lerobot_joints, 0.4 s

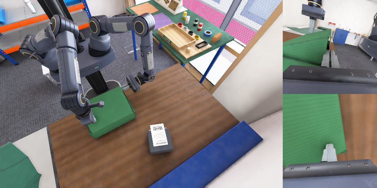R joints -48 78 -71 78 -126 -67 81, 556 -84 130, 0 0 -100, 98 -18 0, 0. L joints 24 66 -7 91 -119 -86 -154, 440 125 113, 0 -100 0, -99 0 15, 3. Torso joints 573. Base. Camera 904 49 784, -47 23 -86, 50 87 -4
{"right_j1.pos": -48.3, "right_j2.pos": 77.9, "right_j3.pos": -71.0, "right_j4.pos": 77.7, "right_j5.pos": -126.0, "right_j6.pos": -66.7, "right_j7.pos": 81.5, "right_grip.pos": 0, "left_j1.pos": 23.8, "left_j2.pos": 65.8, "left_j3.pos": -7.0, "left_j4.pos": 91.2, "left_j5.pos": -119.2, "left_j6.pos": -86.2, "left_j7.pos": -153.8, "left_grip.pos": 3, "t1.pos": 573.2, "forward.pos": 0.0, "left.pos": 0.0, "turn_left.pos": 0.0}

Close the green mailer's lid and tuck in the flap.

{"right_j1.pos": -48.7, "right_j2.pos": 78.3, "right_j3.pos": -70.4, "right_j4.pos": 79.2, "right_j5.pos": -125.3, "right_j6.pos": -65.4, "right_j7.pos": 80.8, "right_grip.pos": 0, "left_j1.pos": 25.2, "left_j2.pos": 68.1, "left_j3.pos": -6.0, "left_j4.pos": 89.8, "left_j5.pos": -120.0, "left_j6.pos": -85.2, "left_j7.pos": -161.7, "left_grip.pos": 0, "t1.pos": 573.1, "forward.pos": -0.1, "left.pos": 0.0, "turn_left.pos": 0.0}
